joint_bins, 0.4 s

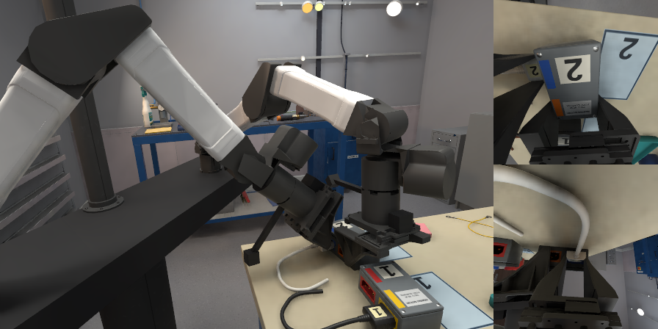R joints 47 43 99 -11 89 0, 437 107 27, 51 56 -65, -74 68 1, 31. L joints 24 65 46 64 88 -19, 512 106 13, 7 -8 -99, 68 73 -1, 60. Camera 525 -376 336, -43 86 -29, 90 43 -5

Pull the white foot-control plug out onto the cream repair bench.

127 116 145 125 128 131 70 134 128 128 130 126 129 168
